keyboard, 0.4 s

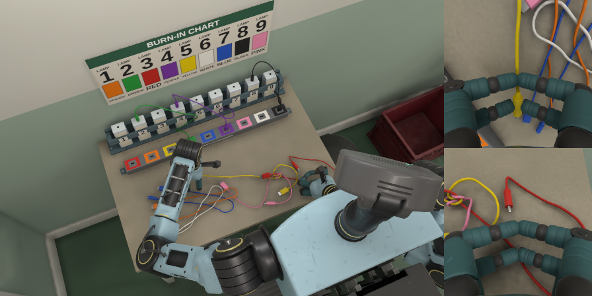R 281 1314 484, -33 68 65, 89 0 46, 0, tips 19 -5 108, 19 6 109, -19 5 108, -19 -6 107. L -109 1281 469, 0 100 0, 4 0 -100, 0, tips 19 6 108, 19 -6 108, -19 -11 108, -19 11 108. Base. Camera 2125, -1 91 41, 100 1 0

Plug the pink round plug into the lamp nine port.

L> a10 r1 s1 q1
